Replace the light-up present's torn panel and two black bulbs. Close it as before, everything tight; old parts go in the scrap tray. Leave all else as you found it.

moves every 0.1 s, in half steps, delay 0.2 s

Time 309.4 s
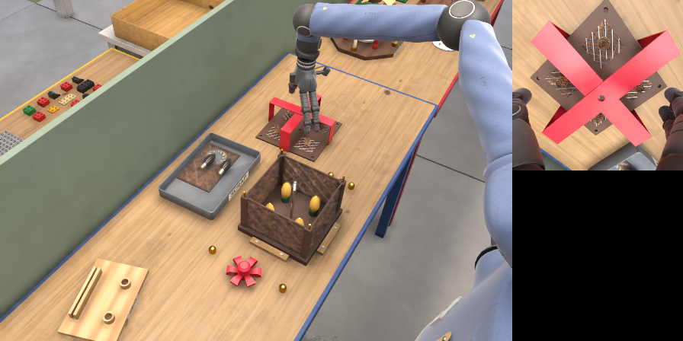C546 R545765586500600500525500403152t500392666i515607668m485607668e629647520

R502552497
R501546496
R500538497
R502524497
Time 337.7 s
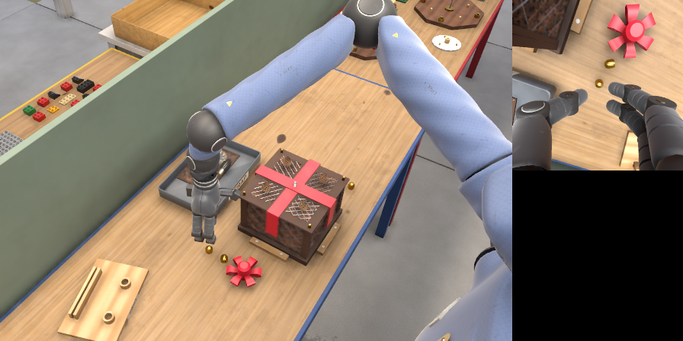C546 R474766456501600500480500402030t500473676i515526678m485525678e563636498

R502518497502500501500
hold
hold
R500512497
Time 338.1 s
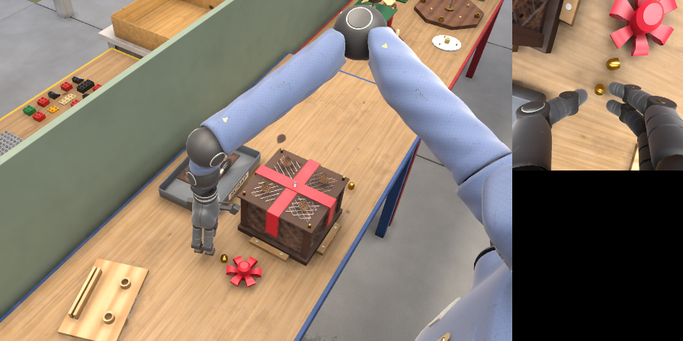C546 R474774456500600500479500402030t500473676i515526678m485525678e562640499

R498528499
R498534499
R500528497
R500514497
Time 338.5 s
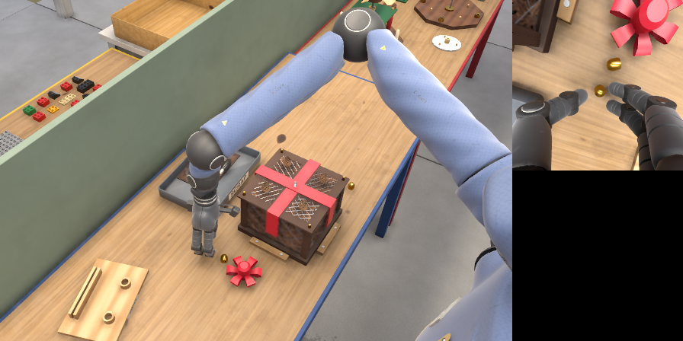C546 R474777456500600500479500402030t500473676i515526678m485525678e561642499

R500504497
hold
hold
Rt500508500i500491500m500492500
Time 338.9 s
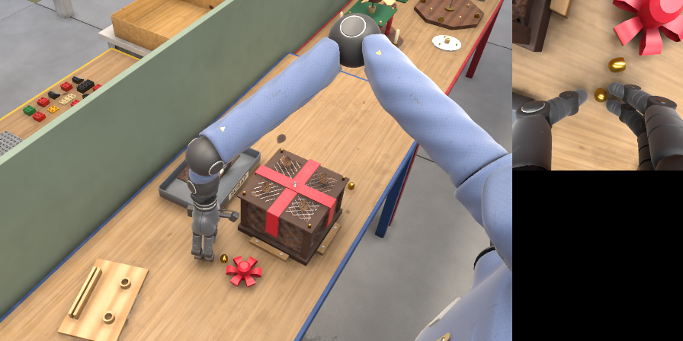C546 R473781456500600500479500402030t500473676i515526678m485525678e560645499

Rt500501500i500499500m500499500
Rt500505499i500495499m500496499
Rt500505500i500494500m500495500
Rt500504500i500495500m500496500
Rt500504500i500495500m500496500
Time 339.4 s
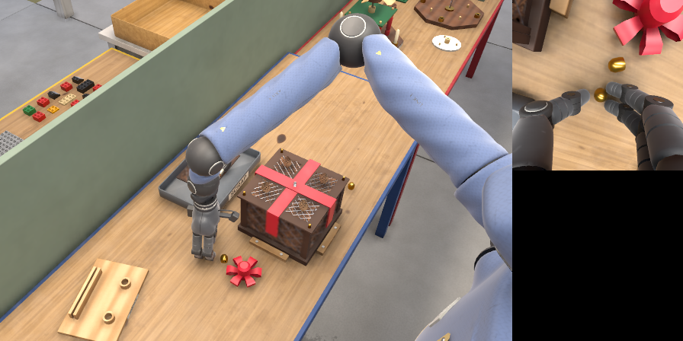C546 R473781456500600500479500402021t500478676i515521678m485521678e560645499

Rt500500501i500499500m500499500
Rt500505499i500496499m500497499
Rt500509497i500492498m500493498
Rt500506497i500494498m500495498
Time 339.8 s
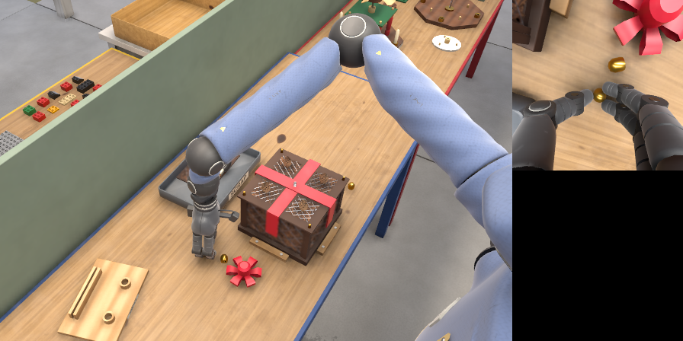C546 R473781456500600500479500402012t500482676i515516678m485517678e560645499

R501494498t500504498i500496498m500497499
R501486498t500505498i500495498m500497499
R500480497t500507498i500494498m500496499
R501480496e502486497
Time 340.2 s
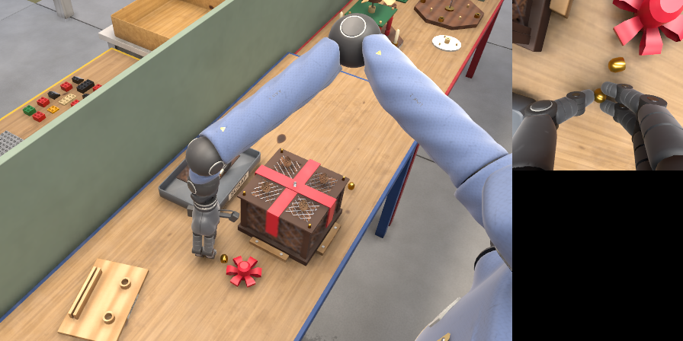C546 R473781456500600500479500402008t500484676i515514678m485515677e560645499

R501484496e500492497
Rm500495499e500498500
hold
hold
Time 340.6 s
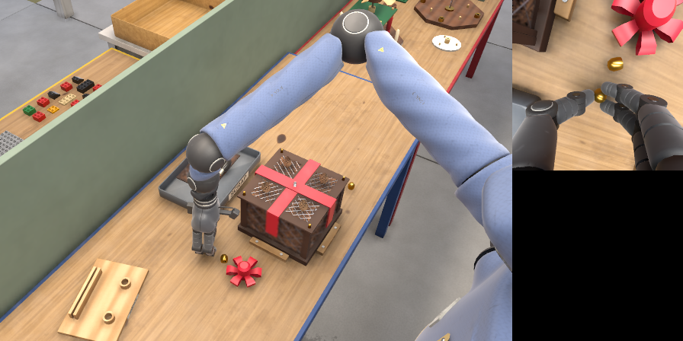C546 R473777456500600500479500402008t500484676i515514678m485515677e561642499

hold
R501472498
R501444498
R501414498500496500500t500508497i500493498m500494498
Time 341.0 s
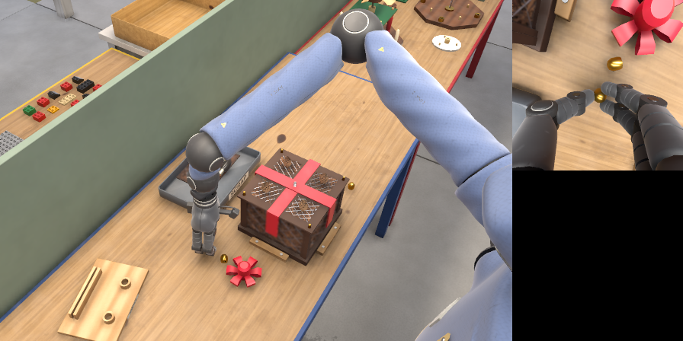C546 R473778456500600500479500402008t500484676i515514678m485514678e561642499

R504398501500492500500t500507497e525442493
R513388506500480500500t500508497e536428491
R524388512500466500500i500492497m500493497e545426492
R532392517501456498500t500510496i500491497e552430495
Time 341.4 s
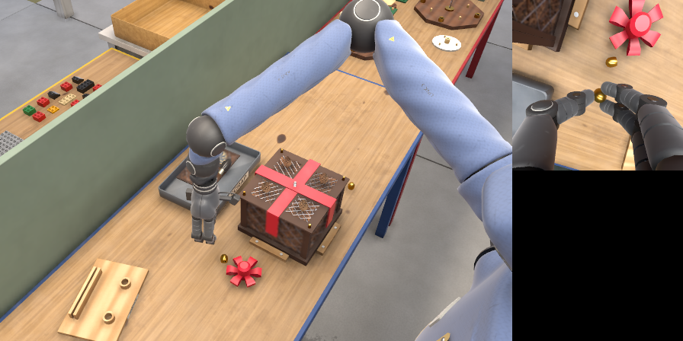C546 R474759457499600500483500401007t500484676i515514678m485514678e568628498

R534396524501448498500e555434495
R542416527500436497500e557444499
R549436532498428499500e562452502
R553462532500424500500
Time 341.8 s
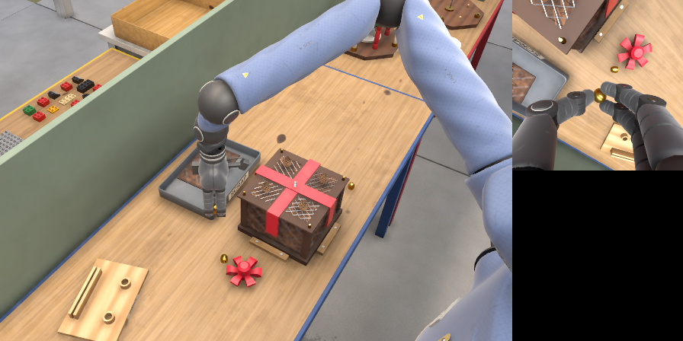C546 R480739461499600500512501401007t500484676i515514678m485514677e577617497

R553484532500422500500
R550508530501426498500
R544526528501434498500e532502513
R528540515500456500500
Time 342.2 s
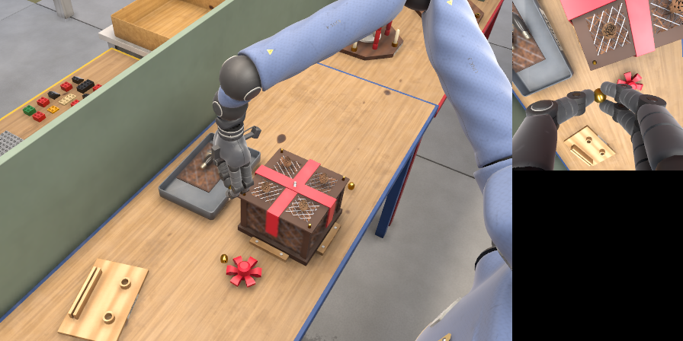C546 R492731469499600500568500426007t500484676i515514678m485514677e593608499

R512538504500480500500e503534520
R504524498t500507497i500494497m500495498e496532517
Rt500506498i500495498m500496499
hold
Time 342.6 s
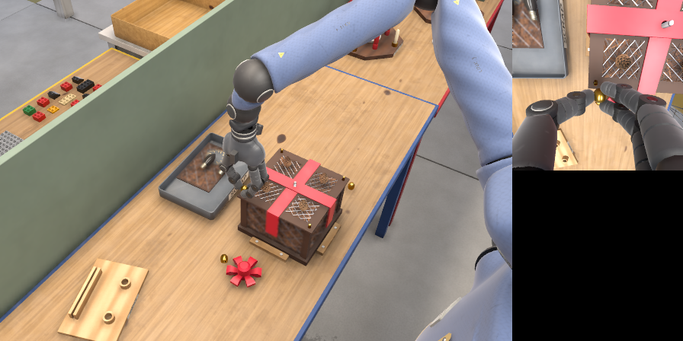C546 R497738472500600500585500447007t500484676i515514678m485514677e595611501

Ri500494498m500495498
hold
hold
R500498500
